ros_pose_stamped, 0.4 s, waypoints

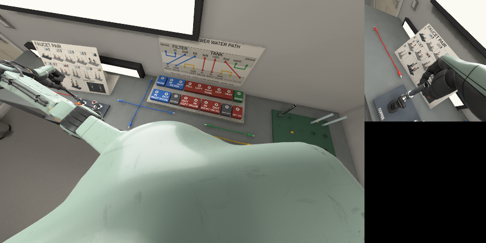R 751 474 1092, 5 -4 -100, 100 -6 5, 0, tips 9 45 149, 30 70 150, 8 54 88, -14 49 78. Base. Camera 86 -20 1641, 38 -14 -91, -34 -94 0
pose: {position: {x: 0.7508, y: 0.4740, z: 1.0920}, orientation: {x: 0.728, y: 0.685, z: 0.004, w: 0.032}}
gripper: {position: 0.0000}
thumb: {thumb_x: 0.0086, thumb_y: 0.0450, thumb_z: 0.1485}
index: {index_x: 0.0296, index_y: 0.0696, index_z: 0.1499}
middle: {middle_x: 0.0084, middle_y: 0.0536, middle_z: 0.0884}
ring: {ring_x: -0.0135, ring_y: 0.0493, ring_z: 0.0785}
base: {forward: 0.0000, left: 0.0000, turn_left: 0.000}

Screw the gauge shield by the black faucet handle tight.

pose: {position: {x: 0.7507, y: 0.4742, z: 1.0922}, orientation: {x: 0.728, y: 0.685, z: 0.004, w: 0.032}}
gripper: {position: 0.0001}
thumb: {thumb_x: 0.0224, thumb_y: 0.0481, thumb_z: 0.1467}
index: {index_x: 0.0225, index_y: 0.0673, index_z: 0.1481}
middle: {middle_x: 0.0084, middle_y: 0.0536, middle_z: 0.0883}
ring: {ring_x: -0.0135, ring_y: 0.0493, ring_z: 0.0781}
